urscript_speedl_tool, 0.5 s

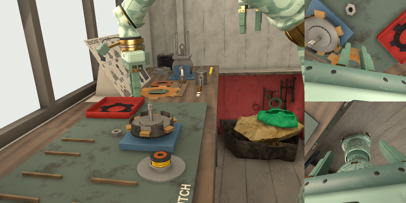R 365 58 1002, 0 100 0, 72 0 69, 110. L -63 195 731, -1 100 0, -27 -1 96, 23. Base. Camera 1081, -2 30 95, 100 7 0

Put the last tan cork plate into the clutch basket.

speedl(in_tool([0.000, 0.000, 0.000, 0.00, 0.00, 0.00]), a=5) # right
rq_move(0) # right
speedl(in_tool([0.089, -0.168, -0.005, 0.01, 0.00, 0.00]), a=5) # left
rq_move(255) # left
set_base([0.000, 0.000, 0.000])
